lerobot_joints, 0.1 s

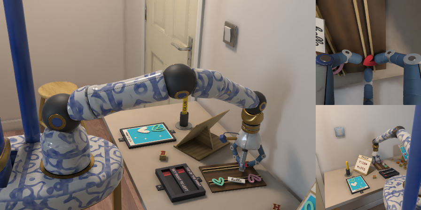R joints 13 67 37 62 -38 62 -31, 660 52 15, 0 0 -100, 58 81 0, 28, tips 0 -22 133, 19 11 132, -19 11 132. Torso joints 529. Camera 160 -940 770, 16 88 -44, 99 -17 3
{"j1.pos": 12.8, "j2.pos": 67.1, "j3.pos": 36.7, "j4.pos": 62.3, "j5.pos": -38.4, "j6.pos": 61.9, "j7.pos": -30.5, "grip.pos": 20, "thumb_x.pos": 0.0, "thumb_y.pos": -22.2, "thumb_z.pos": 132.9, "index_x.pos": 19.2, "index_y.pos": 10.7, "index_z.pos": 132.4, "middle_x.pos": -18.7, "middle_y.pos": 10.8, "middle_z.pos": 132.4, "t1.pos": 529.2}

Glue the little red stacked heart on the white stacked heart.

{"j1.pos": 12.7, "j2.pos": 67.2, "j3.pos": 36.7, "j4.pos": 62.2, "j5.pos": -38.4, "j6.pos": 61.8, "j7.pos": -30.6, "grip.pos": 19, "thumb_x.pos": 0.0, "thumb_y.pos": -20.7, "thumb_z.pos": 132.9, "index_x.pos": 18.3, "index_y.pos": 10.3, "index_z.pos": 132.5, "middle_x.pos": -18.3, "middle_y.pos": 10.9, "middle_z.pos": 131.6, "t1.pos": 529.2}
